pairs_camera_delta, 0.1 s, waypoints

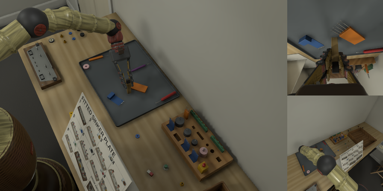R -76 -58 1425, 26 95 18, 94 -29 19, 19. Base. Camera 1196, -1 -58 -81

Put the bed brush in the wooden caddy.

position x=+0 y=-2 z=-4 rotation rx=+1.4 ry=+1.1 rz=+1.0 grip=-10 | base forward=+0 left=+1 turn_left=+0.0
